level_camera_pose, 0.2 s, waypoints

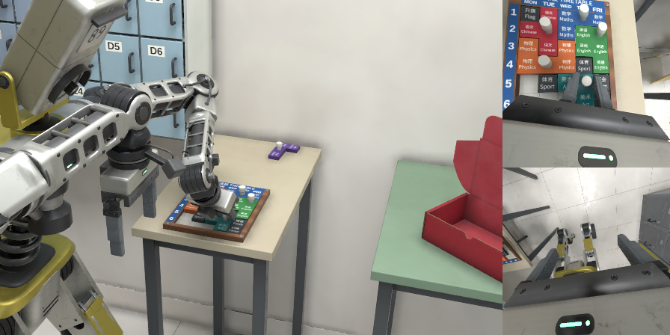R -178 599 952, 0 100 0, -29 0 -96, 110. L -47 875 1463, 31 76 57, 88 0 -48, 26. Base. Camera 1709, 1 45 89, 100 -2 0
R455650488500600500471500404110 L488719616531576557588500452026 B500500500

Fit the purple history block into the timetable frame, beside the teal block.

L488718616531576557588500452031
